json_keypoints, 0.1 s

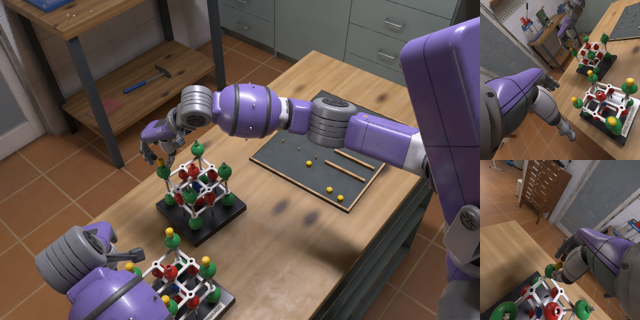R 734 -188 200, 6 4 -100, 100 -4 6, 28, tips 15 25 124, 24 68 125, 6 69 125, -10 41 64. L 645 132 277, 0 0 -100, -62 79 0, 96, tips 15 12 123, 21 -106 124, 4 -106 125, -13 -107 122. Base. Camera 246 419 978, 28 -63 -73, -93 -35 -6
{"right": {"points": [726.1, -192.3, 319.5, 709.6, -186.9, 198.3, 757.9, -189.0, 201.4], "thumb": [14.5, 25.0, 123.9], "index": [24.2, 67.8, 125.2], "middle": [6.2, 69.3, 124.8], "ring": [-10.0, 40.9, 63.6]}, "left": {"points": [644.8, 131.5, 396.7, 609.0, 177.2, 276.7, 680.6, 85.9, 276.7], "thumb": [15.1, 12.0, 123.1], "index": [21.1, -105.7, 124.2], "middle": [4.0, -106.2, 125.3], "ring": [-12.5, -106.9, 121.5]}, "base": [0.0, 0.0, 0.000]}

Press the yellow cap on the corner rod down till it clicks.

{"right": {"points": [730.6, -183.9, 323.4, 710.9, -172.8, 203.0, 759.4, -174.6, 204.7], "thumb": [14.7, 24.1, 123.9], "index": [24.2, 67.6, 125.1], "middle": [6.1, 69.1, 124.9], "ring": [-10.1, 40.7, 65.1]}, "left": {"points": [644.7, 131.8, 396.6, 609.0, 177.5, 276.6, 680.5, 86.2, 276.6]}}
